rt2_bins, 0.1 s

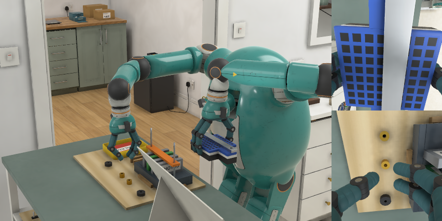R 534 4 109, -7 0 -100, -100 1 7, 17, tips 0 -18 143, 12 16 145, -12 16 145. L 370 269 202, 6 -1 -100, -100 2 -6, 95, tips 0 58 146, 12 -54 147, -12 -54 147. Base. Camera 1219 1401 797, -49 -81 -32, -86 52 0

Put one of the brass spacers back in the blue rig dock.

0 128 128 122 128 128 128 205 128 124 130 128 132 129 128 132 129 128 128 128 128 128 128 92 128 128 128 128 128 128 128 128 128 128 128 128
